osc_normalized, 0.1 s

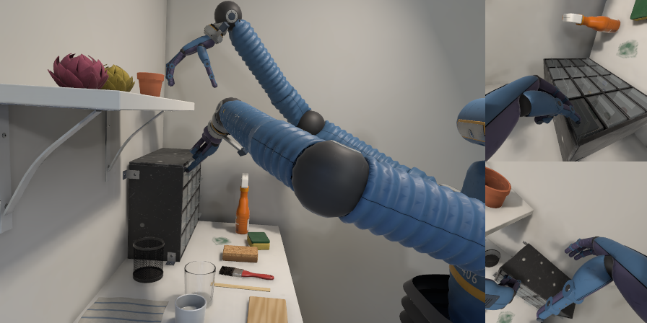R 853 -328 1394, 0 0 -100, 100 0 0, 116, tips 15 -27 139, 23 111 142, 6 111 142, -11 111 137. L 842 -266 1135, 64 0 -77, 1 100 0, 4, tips 17 -27 144, 16 -57 142, 6 -35 80, -9 -31 70. Camera 672 797 1315, 1 -99 -14, -100 -2 6

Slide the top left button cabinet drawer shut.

[0.001, 0.000, 0.000, 0.000, 0.000, 0.000, -1.00, 0.000, 0.000, 0.000, 0.000, 0.000, 0.000, 0.000, 0.000, 0.000, 0.000, 0.000, 0.000, 0.001, 0.000, 0.000, 0.000, 0.000, 0.000, 0.95, 0.000, 0.000, 0.000, 0.000, 0.000, 0.000, 0.000, 0.000, 0.000, 0.000, 0.000, 0.000]
